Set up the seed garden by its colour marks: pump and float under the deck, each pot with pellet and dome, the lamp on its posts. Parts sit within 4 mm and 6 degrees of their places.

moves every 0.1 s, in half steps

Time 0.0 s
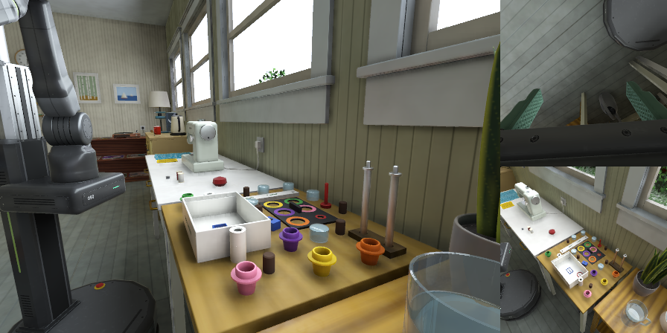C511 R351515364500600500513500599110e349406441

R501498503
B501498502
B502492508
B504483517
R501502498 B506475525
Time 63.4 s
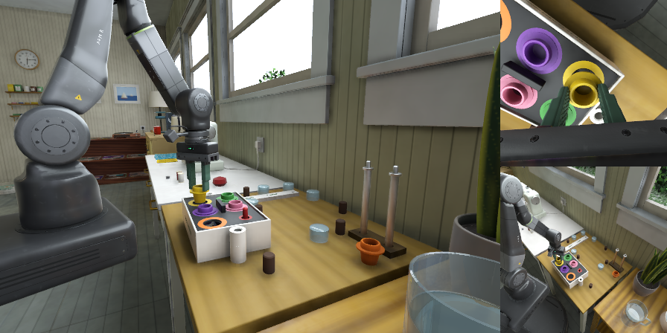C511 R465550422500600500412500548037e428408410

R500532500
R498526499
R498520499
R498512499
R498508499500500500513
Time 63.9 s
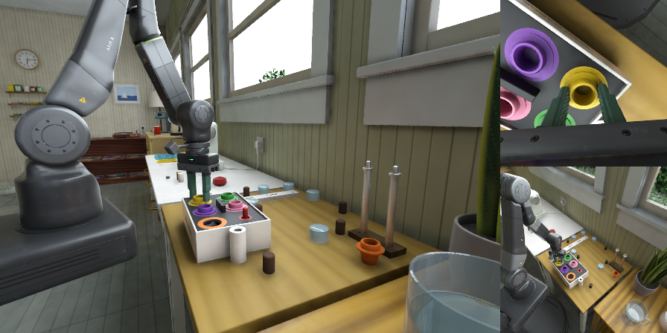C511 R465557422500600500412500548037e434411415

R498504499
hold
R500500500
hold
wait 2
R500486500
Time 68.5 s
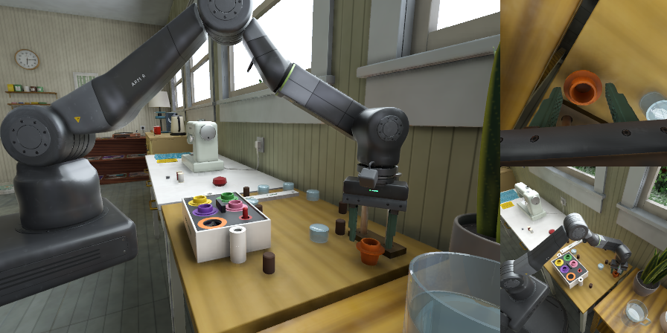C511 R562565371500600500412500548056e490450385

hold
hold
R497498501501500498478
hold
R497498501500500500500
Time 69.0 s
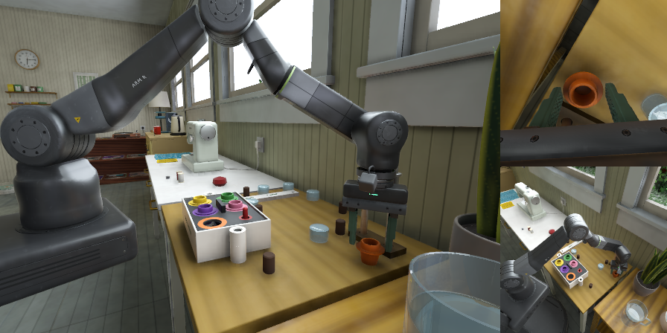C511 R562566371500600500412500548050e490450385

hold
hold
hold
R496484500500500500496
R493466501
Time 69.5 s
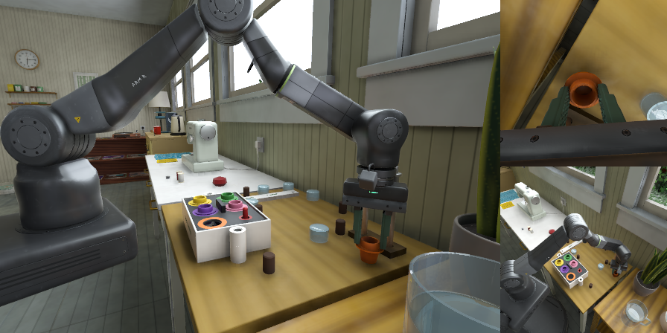C511 R562564371500600500412500548037e490450385

R479442503
R461428507
R434428511
R410442515
R397458518
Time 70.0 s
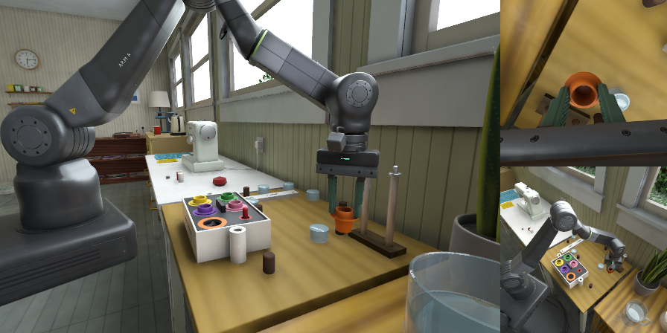C511 R546548374500600500412500548037e477433386

R392470519
R387480519
R387486519
R387490519
R387492519
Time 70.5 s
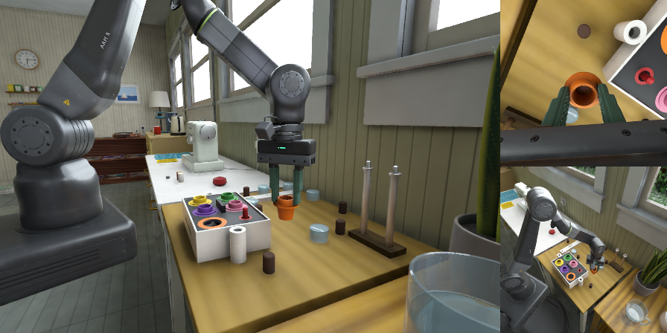C511 R516544379500600500412500548037e457417388

R386492521
R387492519
R390492518
R394496518
R409502517
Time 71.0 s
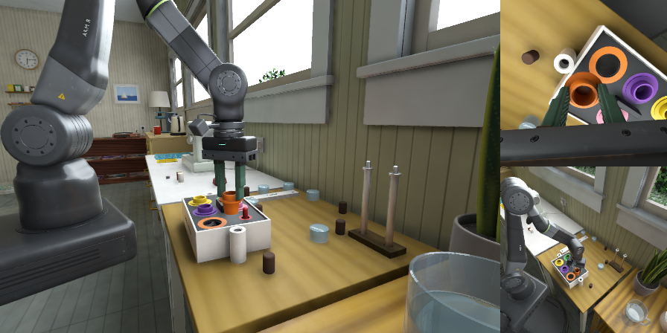C511 R487543384500600500412500548037e438408390

R428506513
R453508508
R473510504
hold
R497502501
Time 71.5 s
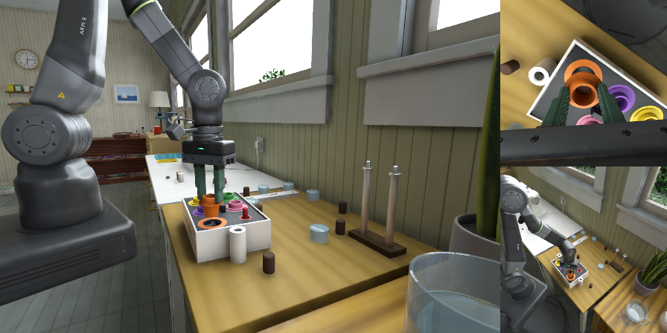C511 R478545385500600500412500548037e434406391

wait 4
R500502500
hold
hold
hold
R500504500
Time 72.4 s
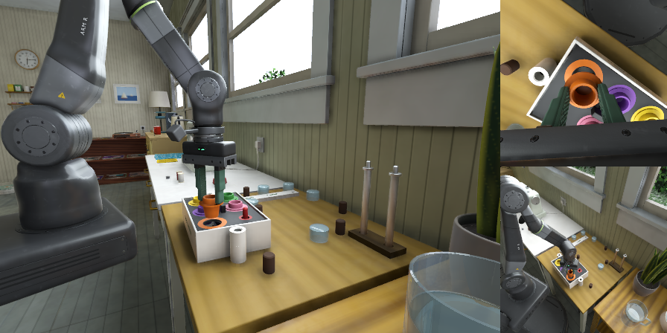C511 R479546385500600500412500548037e434406391

R500512500
R500524500
R499532502
R499534502
R497530501
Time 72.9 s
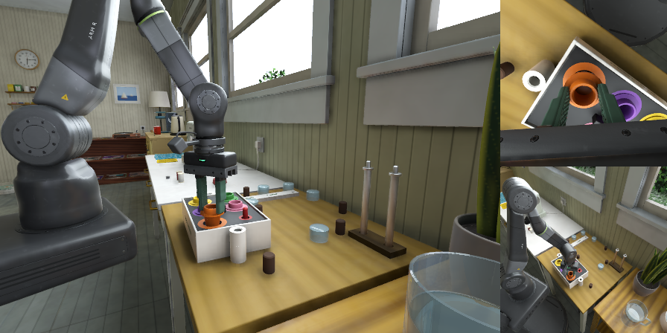C511 R479552385500600500412500548037e442409393

R498524499
R498520499
R498514499
R497508501500500500513
hold
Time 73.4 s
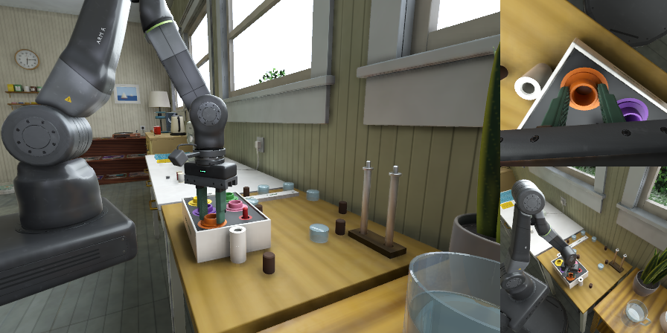C511 R479557385500600500412500548037e447412394

R500502500
hold
hold
R497500501
hold
hold
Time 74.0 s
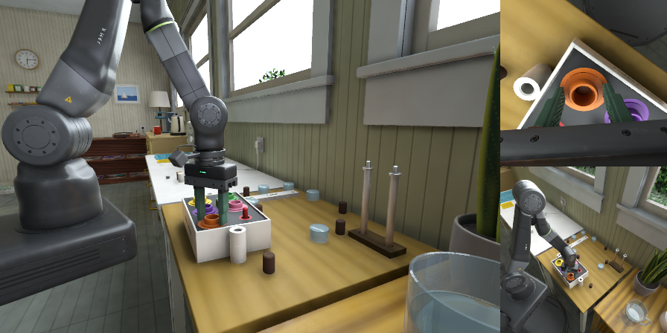C511 R479558385500600500412500548050e448412394

hold
R500484500
R504472497
R519466485
R540468469
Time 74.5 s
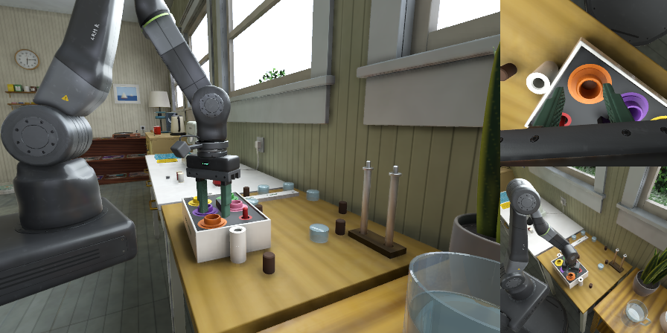C511 R482552383500600500412500548050e444410392

R566474453
R582484439500500500493
R590496433
R586508436
R570528450
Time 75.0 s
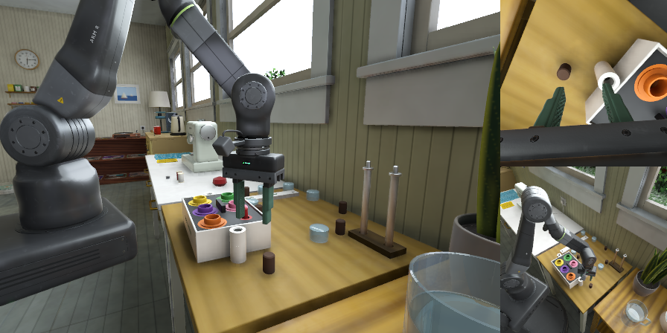C511 R504551367499600501412499548043e453414383

R549542464
R525542481
R508530493
R501514498
hold
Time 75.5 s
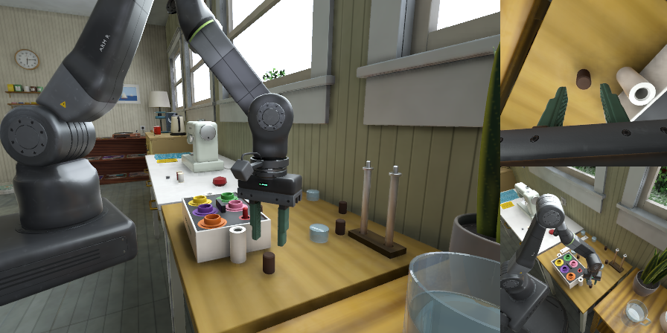C511 R509559363500600500412499548043e464422381

R497500501
hold
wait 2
R499512502
R500524500
R498534499
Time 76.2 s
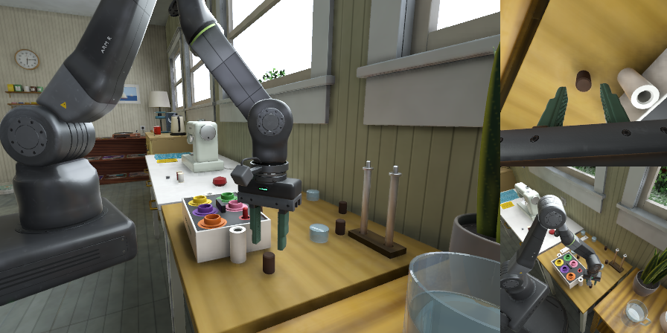C511 R509562364500600500412500548043e466423381

R497536501
R497528501
R499516502
R497506501
hold
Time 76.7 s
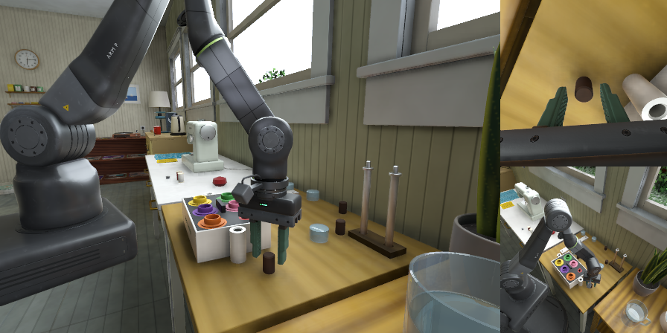C511 R509568364500600500412500548043e471427381

R498498499
R498500499500500500477
hold
hold
hold
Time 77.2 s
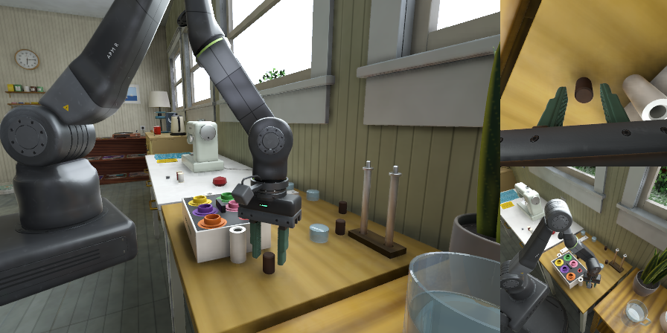C511 R509569364499600500412499548034e471427380

hold
hold
hold
R499500502500500500496
hold
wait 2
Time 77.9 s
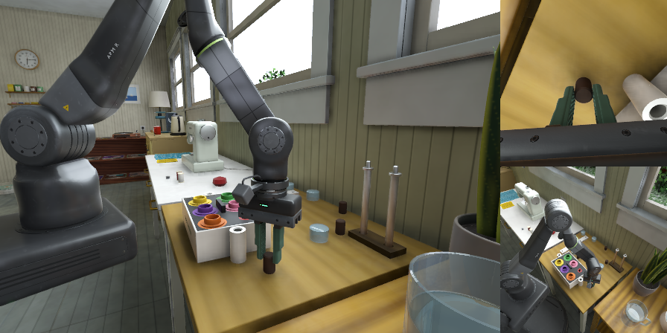C511 R509569364499600500412499548023e471428381

R498486499
R497470501
R494442504
R487420509
R472410520
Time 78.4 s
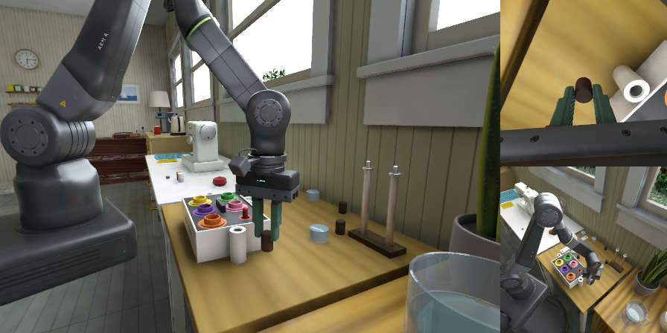C511 R508555365500600500412500548023e462420381

R455414531
R437432545
R424454553500500500500
R417476559
R419490558
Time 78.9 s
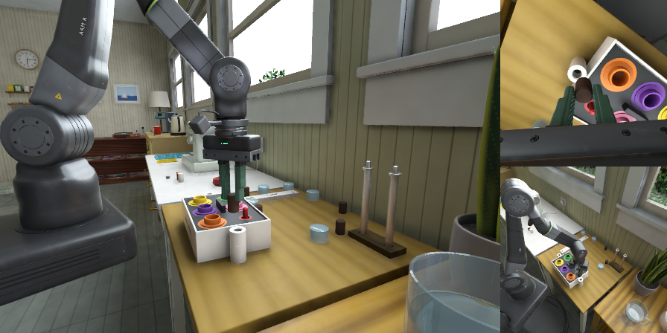C511 R489542378500600500412500548023e439408387

R430500550
R444506539
R465510525
R480512512
R493508505
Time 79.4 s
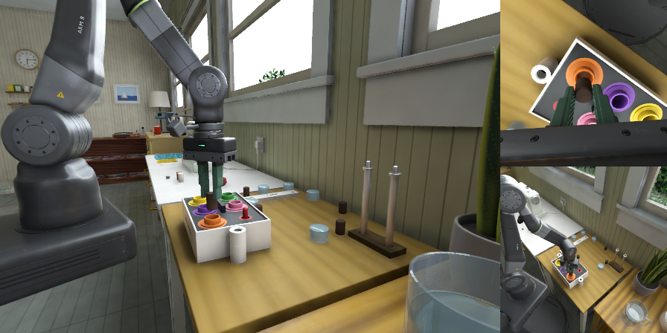C511 R479544385500600500412500548023e432405390

R497504501
hold
hold
R498506499
R498516499
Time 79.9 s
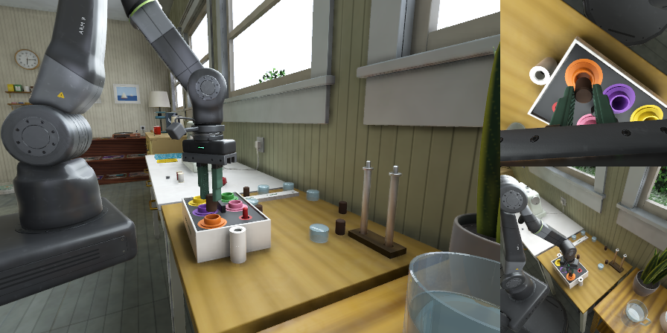C511 R479545385500600500412500548023e433406391

R500528500
R500534500
R497534501
R497528501
R498518499
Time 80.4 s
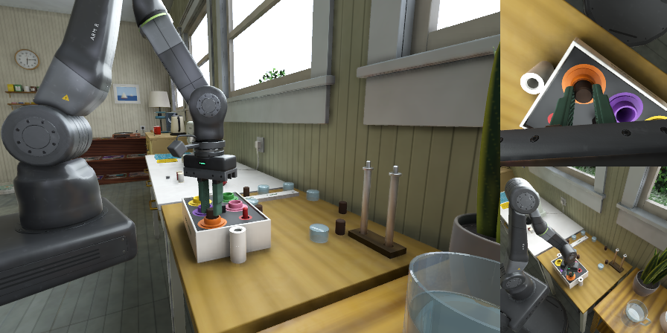C511 R479553385500600500412500548023e442410393

R498510499500500500513
R497506501
hold
R500500500
R500500500
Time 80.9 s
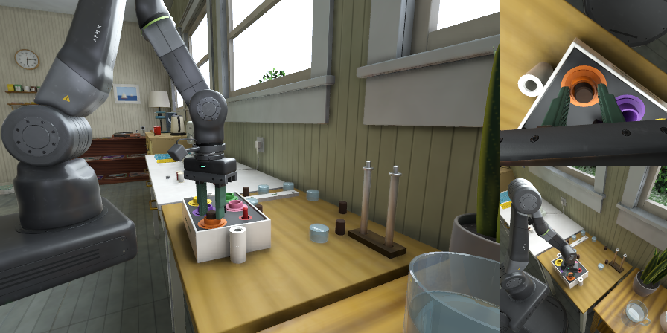C511 R479555385500600500412500548036e444411393

hold
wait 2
R498486499
R501474503
R510470521
R520474539500500500506
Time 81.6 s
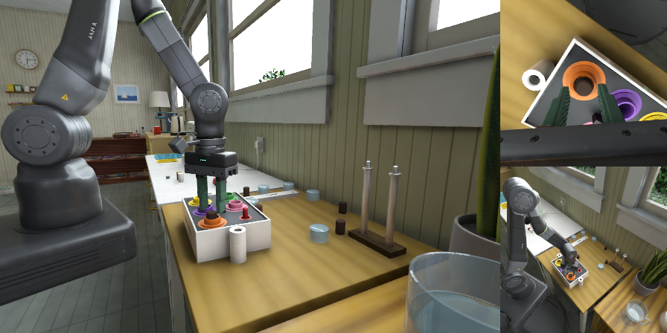C511 R480551387500600500412500548036e440409393

R536480565
R545488583
R552494593
R553498594
R552502593
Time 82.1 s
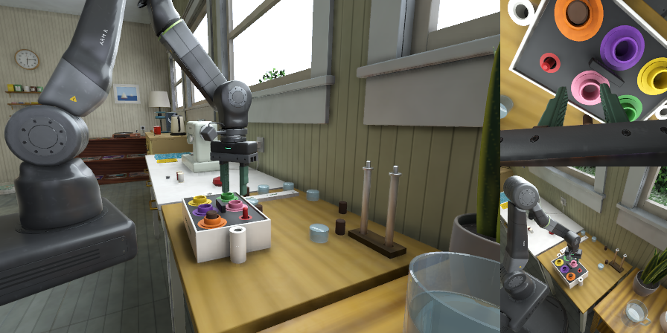C511 R492548408499600500412500548042e442411403

R552506593
R550514592
R546524586
R536536565
R527542545
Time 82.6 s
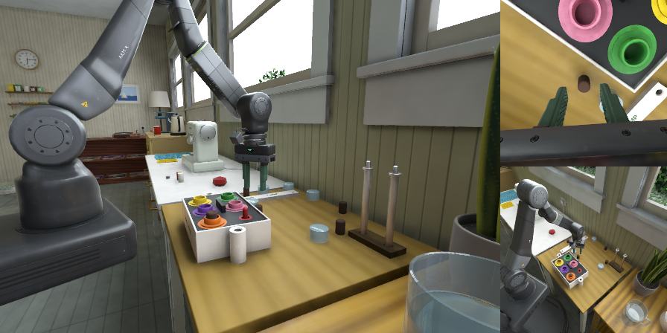C511 R504553431499600500412500548042e452420416

R512536524501500498500
R503524508
R498510499
hold
R498500499
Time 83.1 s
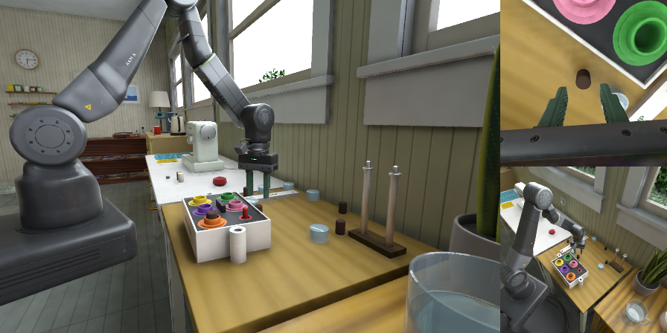C511 R506559435500600500412500548042e455424420

hold
R498500499
R498510499
R498524499
R498534499
R500536500
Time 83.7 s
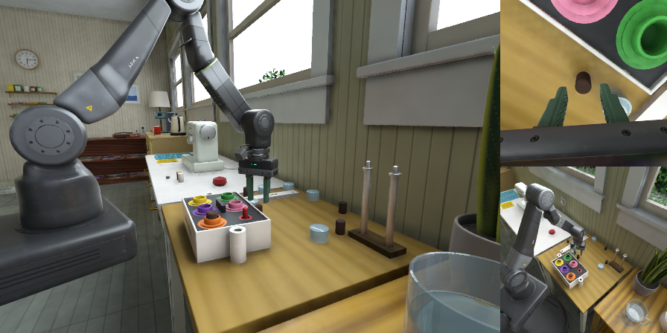C511 R506564435500600500412500548042e458427422

R498528499
R498516499500500500478
R498508499
hold
hold
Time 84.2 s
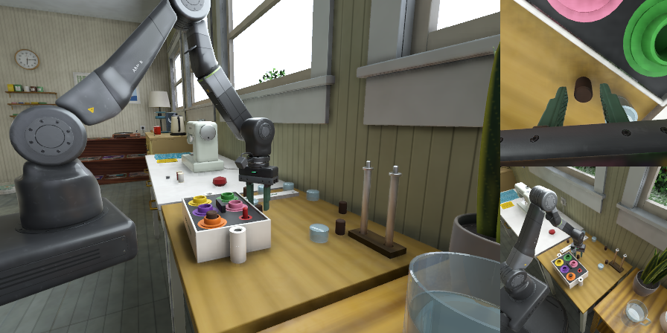C511 R506569435500600500412500548042e461430424

hold
hold
hold
hold
R498500499501500498496
R498498499
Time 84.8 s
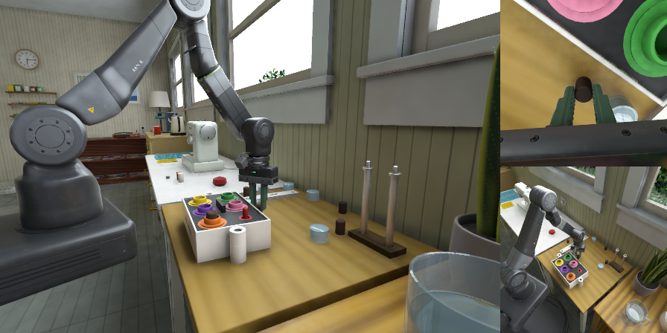C511 R506569435500600500412500548022e461430424

R498486499500500500500
R498468499
R496442500
R487420498
R474406494
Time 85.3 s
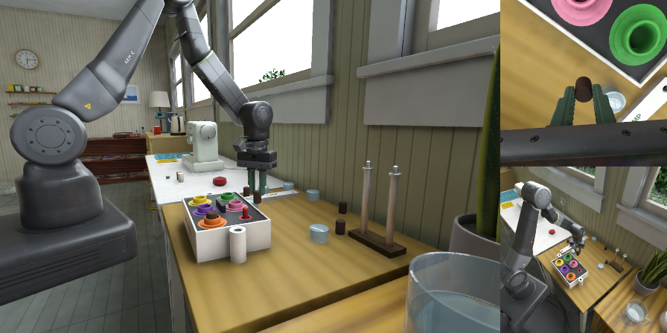C511 R505555434500600500412500548022e454423419

R458406490
R436430485
R421458483
R423484484
R436500485
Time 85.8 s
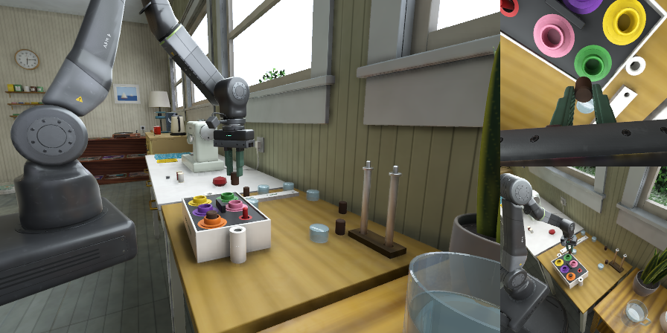C511 R487542430500600500412500548022e436410410

R458510490
R479514494
hold
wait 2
R498500499
hold
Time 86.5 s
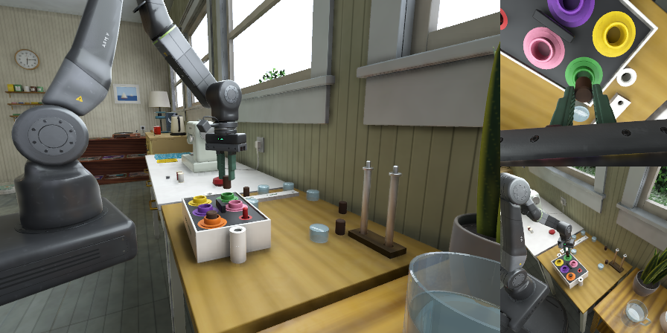C511 R483544429500600500412500548022e434410410

R498506499
R498514499
R498528499
R498536499
R498534499
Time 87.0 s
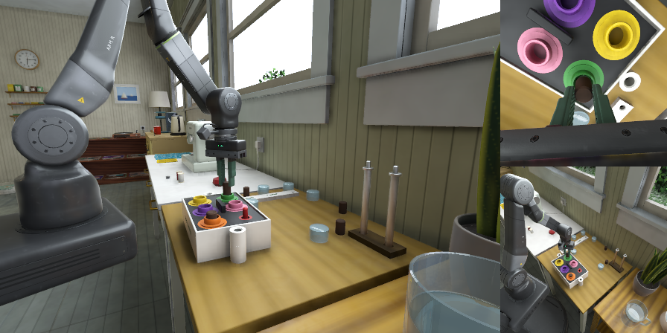C511 R483550429500600500412500548022e438412413

R500526500
R498518499
R498512499500500500514
R498506499
hold
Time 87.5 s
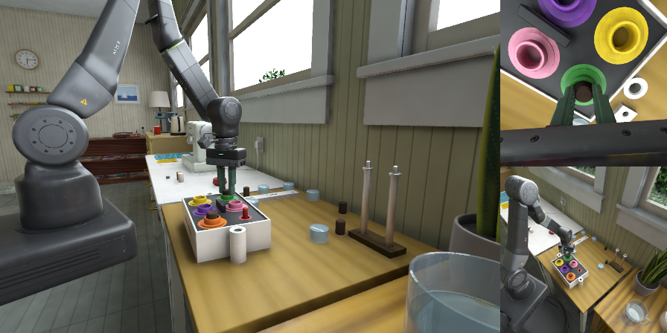C511 R483555429500600500412500548022e441415416

hold
R498500499
hold
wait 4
R499498497
hold
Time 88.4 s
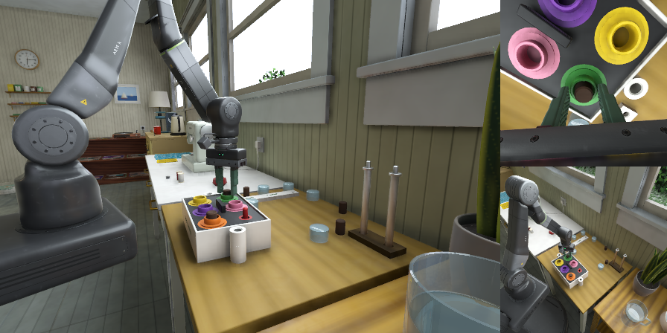C511 R483555429500600500412500548036e441415416

hold
hold
R498486499
R498474504
R503470521
R509476545500500500506
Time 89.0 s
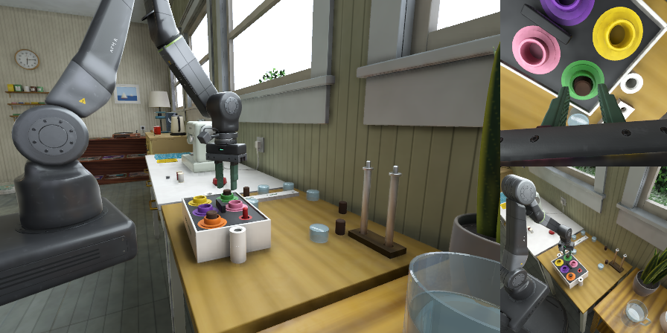C511 R484550431500600500412500548036e438413415

R517486573
R520494593
R523500606
R523504606
R523508606
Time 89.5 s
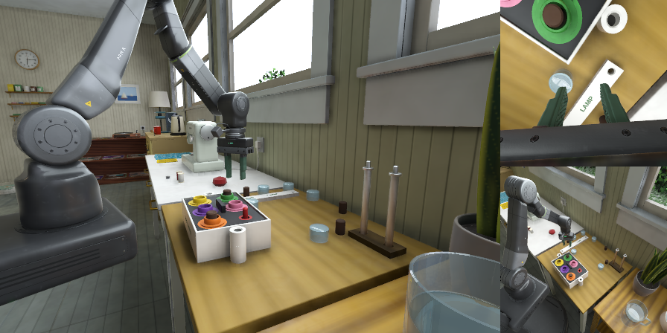C511 R489549455500600499412500548042e440418426

R524510604
R523514601
R520520598
R517526582
R514530561
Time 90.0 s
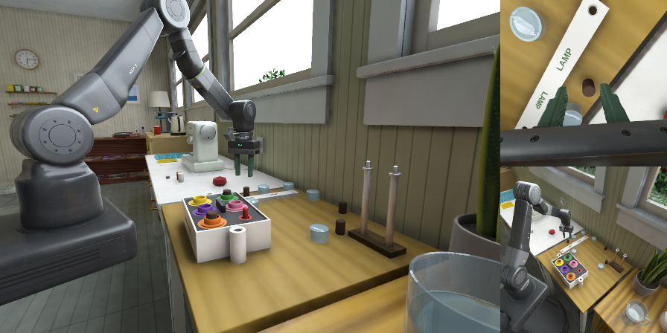C511 R495554482500600499412500548042e444430442

R508526533
R502520514
R501510503
hold
hold
